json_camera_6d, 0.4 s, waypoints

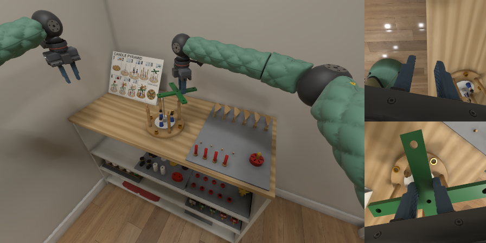R 0 -157 812, 0 77 64, 36 60 -72, 25. L -485 -191 724, 0 76 65, 63 -50 59, 31. Base. Head 11 40. Camera 646, 0 -76 -65
{"right": {"position": [0.000, -0.157, 0.812], "rotation": [0.935, -0.230, 0.271, 0.355, 0.602, -0.716], "gripper": 0.025}, "left": {"position": [-0.485, -0.191, 0.724], "rotation": [-0.776, -0.410, 0.480, 0.631, -0.502, 0.591], "gripper": 0.031}, "base": [0.000, 0.000, 0.000], "head": [0.196, 0.695]}

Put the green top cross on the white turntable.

{"right": {"position": [-0.068, -0.178, 0.813], "rotation": [0.934, -0.228, 0.273, 0.356, 0.607, -0.710], "gripper": 0.000}, "left": {"position": [-0.485, -0.191, 0.723], "rotation": [-0.776, -0.409, 0.480, 0.631, -0.503, 0.591], "gripper": 0.031}, "base": [0.000, 0.000, 0.000], "head": [0.195, 0.695]}
